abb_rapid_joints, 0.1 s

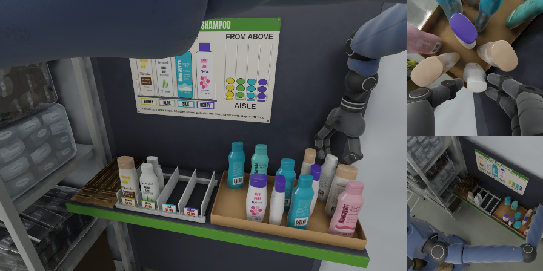R joints 98 59 -119 74 -65 11 70, 822 -654 173, 7 5 -100, 80 60 8, 45, tips 0 -34 176, 15 33 178, -15 33 178. Torso joints 906. Base. Camera 59 -416 605, 87 23 -45, 24 -97 -2
MoveAbsJ [97.6,58.9,-118.7,74.2,-64.9,11.1,70.1], vmax, fine, tool0;
g_MoveTo 44.8;
Set_thumb [0.0,-34.3,176.0];
Set_index [15.2,33.0,177.8];
Set_middle [-15.2,33.0,178.0];
Set_torso [906.2];
Set_base [0.0,0.0,0.0];

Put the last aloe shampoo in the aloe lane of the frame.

g_MoveTo 37.1;
Set_thumb [0.0,-30.3,176.0];
Set_index [15.2,29.0,177.8];
Set_middle [-15.2,28.0,178.0];
